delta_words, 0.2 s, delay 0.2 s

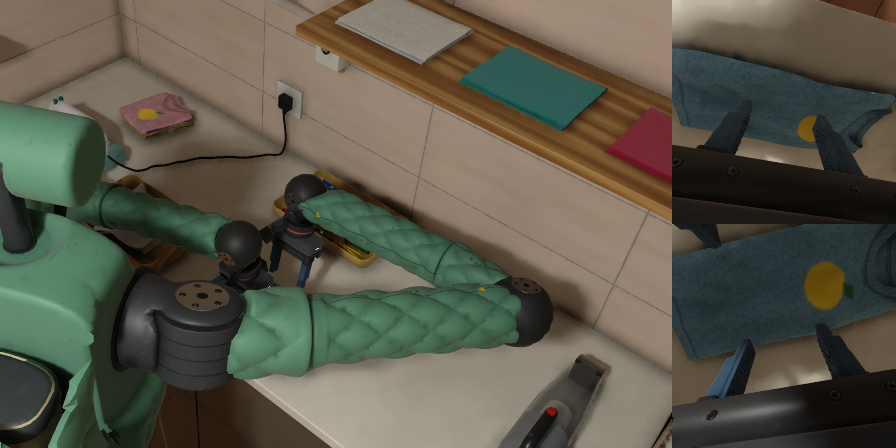R -1 1254 1180, -13 98 -16, -78 -1 62, 66. L -70 1253 1094, 13 98 16, -78 0 62, 66. Base. Camera 1340, 6 68 73, 100 -8 0

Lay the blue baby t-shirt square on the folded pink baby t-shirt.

R right 2 down 25 near 1 L right 2 down 26 B500500500
